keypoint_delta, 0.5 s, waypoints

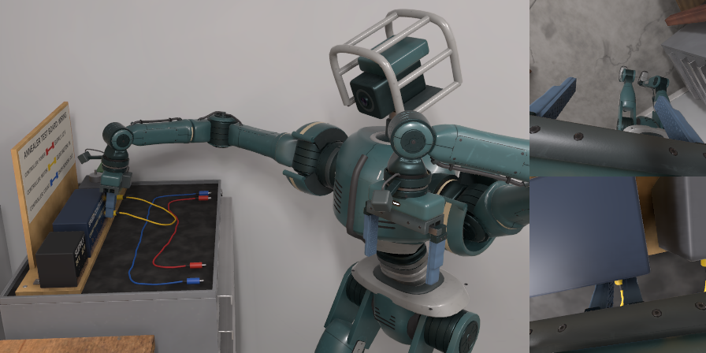R -412 645 1473, -18 98 -1, -5 0 100, 13. L 212 463 854, 0 100 0, -65 0 76, 110. Base. Camera 696, 0 35 94, 100 1 0

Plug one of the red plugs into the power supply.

R501500500500500482498499520 L500500501499499499499499499 B500500500
